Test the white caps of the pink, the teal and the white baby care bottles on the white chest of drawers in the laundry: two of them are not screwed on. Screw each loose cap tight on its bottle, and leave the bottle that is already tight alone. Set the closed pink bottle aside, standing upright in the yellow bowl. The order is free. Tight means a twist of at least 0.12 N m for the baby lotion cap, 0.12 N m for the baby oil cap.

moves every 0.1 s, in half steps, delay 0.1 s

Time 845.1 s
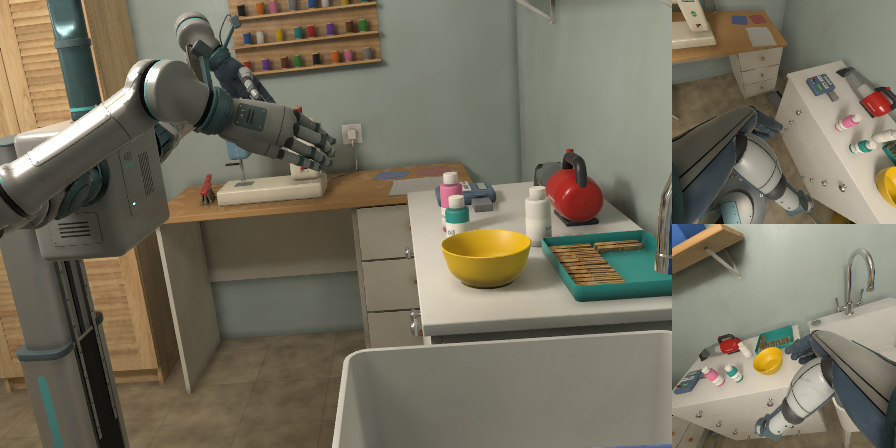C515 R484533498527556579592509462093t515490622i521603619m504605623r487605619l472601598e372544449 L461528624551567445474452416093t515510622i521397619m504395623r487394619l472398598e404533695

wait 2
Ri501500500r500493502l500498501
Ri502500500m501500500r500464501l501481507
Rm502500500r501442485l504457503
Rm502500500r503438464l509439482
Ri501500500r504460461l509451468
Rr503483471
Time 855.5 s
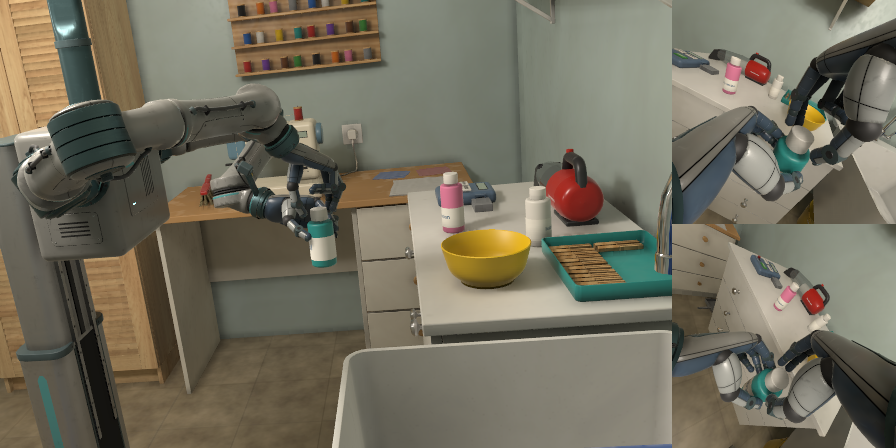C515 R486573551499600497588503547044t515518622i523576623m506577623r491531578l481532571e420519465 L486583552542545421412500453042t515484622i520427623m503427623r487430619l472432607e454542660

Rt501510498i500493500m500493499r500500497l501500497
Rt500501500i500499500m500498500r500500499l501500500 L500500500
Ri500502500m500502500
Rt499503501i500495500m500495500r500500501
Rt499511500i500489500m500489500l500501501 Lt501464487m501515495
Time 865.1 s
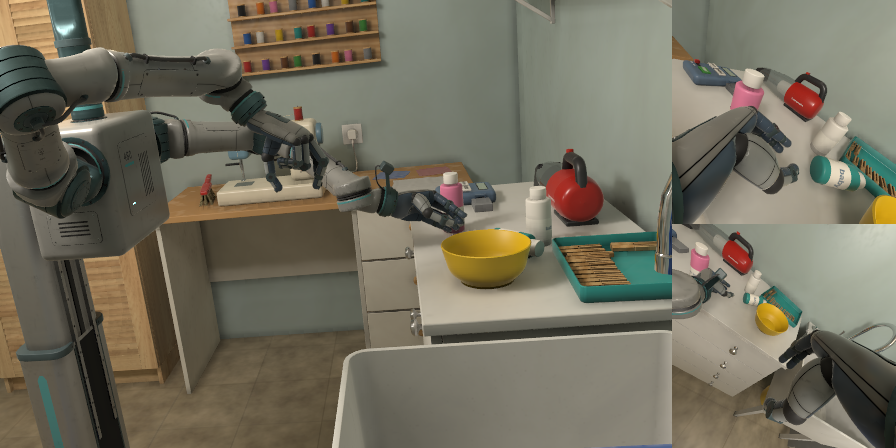C515 R480555530500600499599500484055t515513622i524583623m507582623r491532578l481532571e401501464 L555593583574545451445500417026t515473622i521432623m504432623r487432619l472430607e457549652

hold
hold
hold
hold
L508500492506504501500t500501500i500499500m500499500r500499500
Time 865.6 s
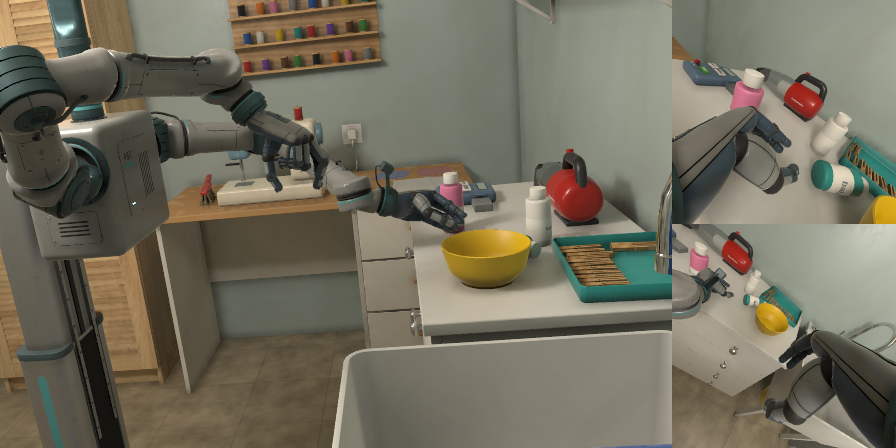C515 R480555530500600499599500484055t515513622i524583623m507582623r491532578l481532571e401501464 L555593583574545451445500417026t515473622i521432623m504432623r487432619l472430607e457549652

L514500485512508501500t500513500i500487500m500487500r500487500l501491500
L519500480516512502500t500519500i500481500m500482500r501485501l500485498
L522500478518514502500m500484500r501485500
L522498478518512502500r500491500l500490497
L520498478518512502500
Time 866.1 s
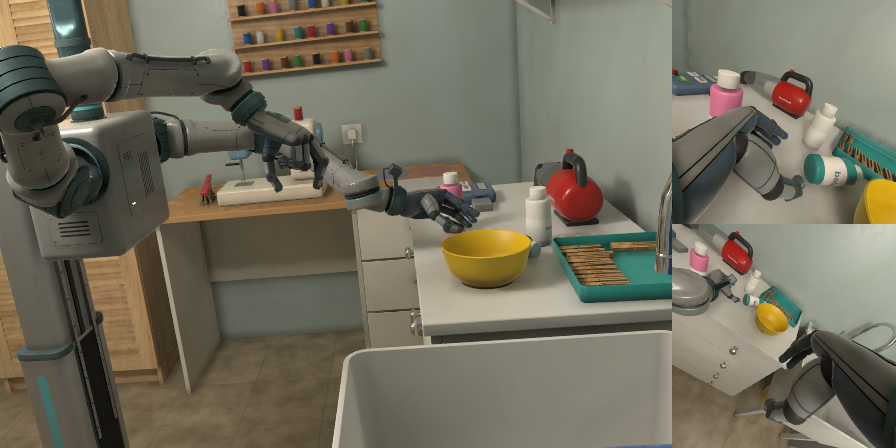C515 R480555530500600499599500484055t515513622i524583623m507582623r491532578l481532571e401501464 L560593578568554451436511424062t515491622i521414623m504414623r488415620l472415606e460547647

L520498476520514503500
L522500476520514503500r500499500
L522502476518512502500
L522502474518512502500
L524506475516512502500
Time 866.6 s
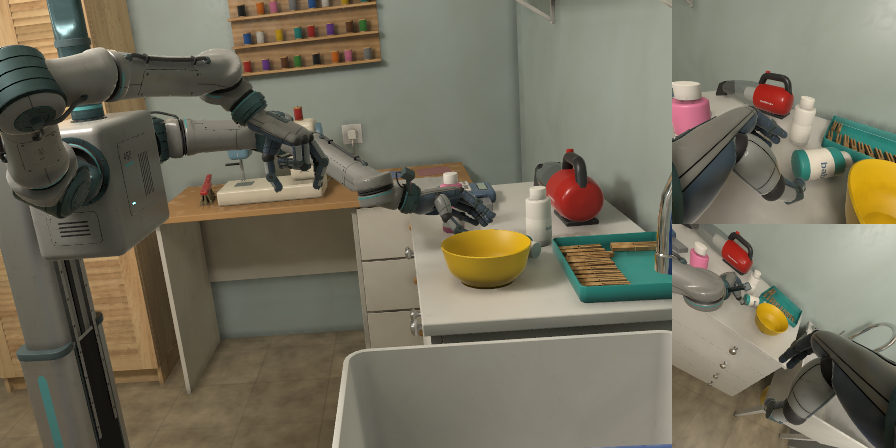C515 R480555530500600499599500484055t515513622i524583623m507582623r491532578l481532571e401501464 L566594571561564453427522435064t515492622i521413623m504413623r487413620l473412605e462546639

L526510477514510503500
L523516481510506502500
L521518482
L518522484502502500500
L518522484
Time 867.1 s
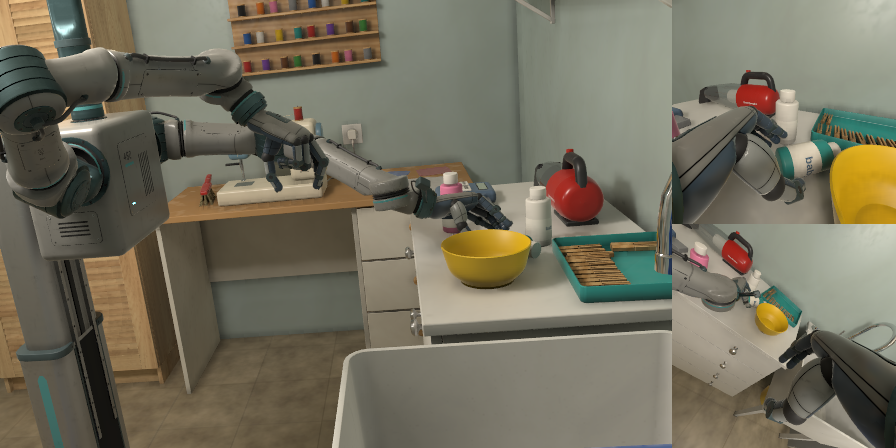C515 R480555530500600499599500484055t515513622i524583623m507582623r491532578l481532571e401501464 L572598566557568455423525441064t515492622i521413623m504413623r487413620l473412605e463548630

L518522486
L515520487
L510512494
hold
hold
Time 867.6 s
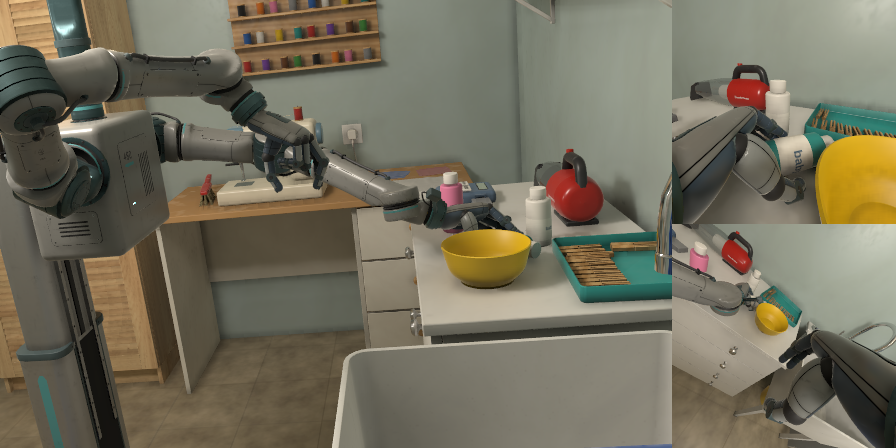C515 R480555530500600499599500484055t515513622i524583623m507582623r491532578l481532571e401501464 L576602563557568455423526441064t515492622i521413623m504413623r487413620l473412605e462553621

hold
Lt500488500i500509500m500512500r500511500l500511503
hold
Li500508500m500512500r500511500l500511502
Lt500495500i500506500m500506500r500511500l500508501
Lt501502499i500498500m500502499r500503500l500502500
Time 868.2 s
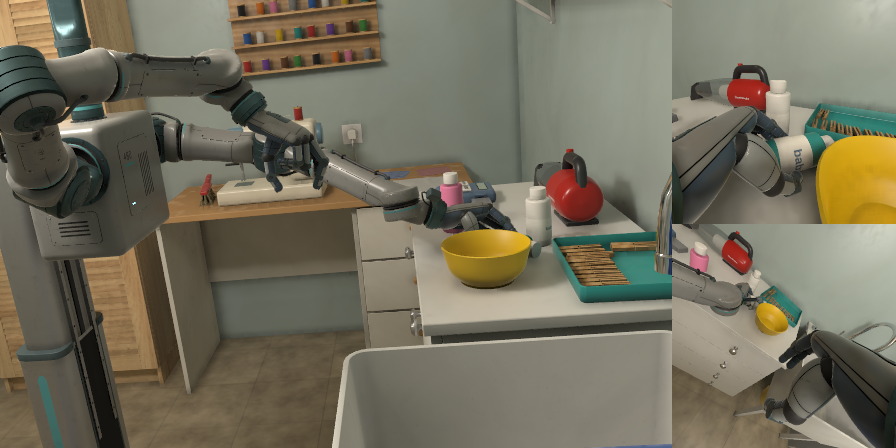C515 R480555530500600499599500484055t515513622i524583623m507582623r491532578l481532571e401501464 L576602563557568455423526441045t515483622i521421623m504424624r487424620l473424607e462553621

Lt501491498i499503500m500504499
Lt502480495i499508499m500506498
Lt502476494i499511499m500507498
L497492505t502476493i500514498m500512497r500502500l500502500
L489480512t502475493i500517498m500515497r500506500l500506500
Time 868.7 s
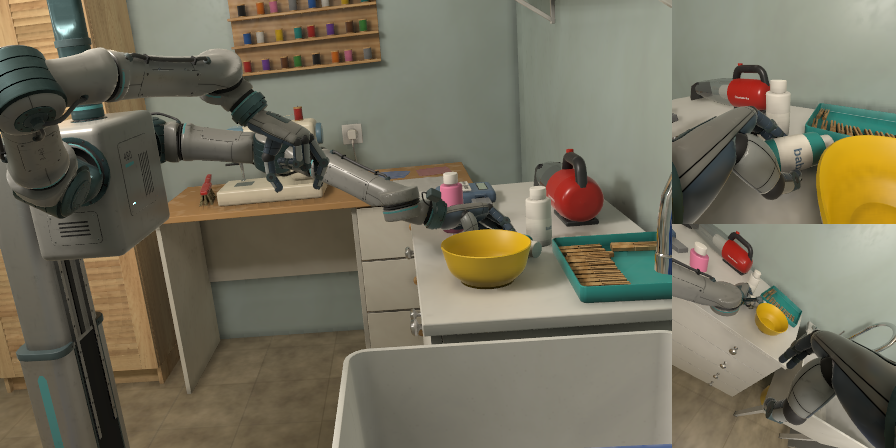C515 R480555530500600499599500484055t515513622i524583623m507582623r491532578l481532571e401501464 L575602563557568455423526441042t515480621i520422623m504425623r487426620l473425607e462553621

L479474528500504500500e501480564
L463476545500510500500m501513497
L450484556500518500500t502474492
L442492556500530500500
L443498542498540500500
